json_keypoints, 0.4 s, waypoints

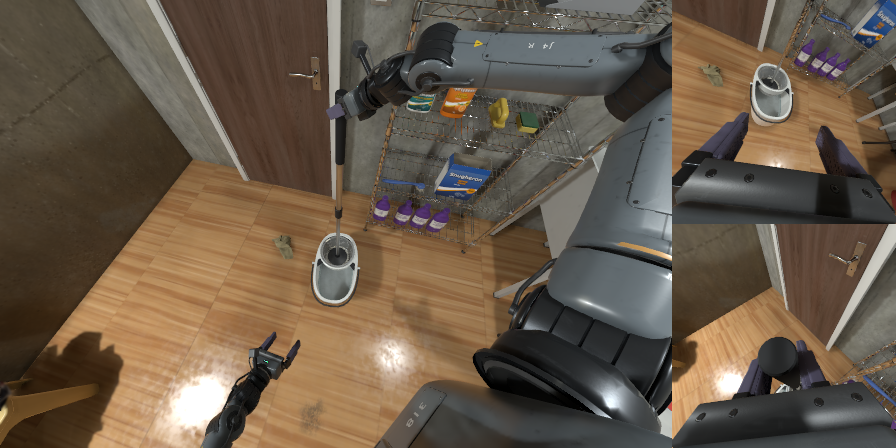R 638 -423 1228, 77 8 -64, 10 -99 0, 36. L 356 77 673, 30 -75 -58, -81 -52 25, 94. Base. Camera 210 -44 1606, 37 -32 -87, -66 -75 0
{"right": {"points": [545.7, -432.5, 1304.3, 634.7, -395.8, 1227.4, 640.4, -451.1, 1227.7]}, "left": {"points": [319.8, 167.9, 743.2, 309.9, 47.6, 687.8, 402.8, 107.2, 659.1]}, "base": [0.0, 0.0, 0.000]}

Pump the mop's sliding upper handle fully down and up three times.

{"right": {"points": [544.5, -433.1, 1195.0, 634.4, -414.4, 1117.0, 636.4, -434.3, 1117.1]}, "left": {"points": [318.6, 168.6, 743.1, 308.7, 48.3, 687.6, 401.5, 107.9, 658.9]}}
